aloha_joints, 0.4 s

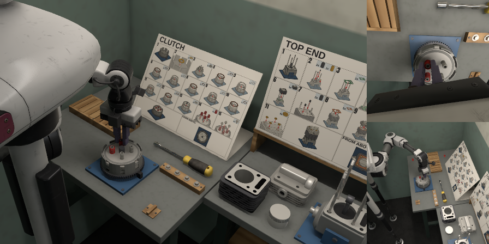R joints -70 87 91 136 -87 -92 -71, 572 9 893, 0 0 -100, 7 -100 0, 15. Torso joints 647. Base. Camera -182 -522 1643, 74 33 -59, 45 -89 6
[-1.218, 1.513, 1.583, 2.380, -1.526, -1.608, -1.237, 0.14, 0.647, 0.000, 0.000, 0.000]

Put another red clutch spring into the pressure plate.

[-1.219, 1.509, 1.593, 2.380, -1.514, -1.603, -1.236, 0.27, 0.647, 0.000, 0.000, 0.000]
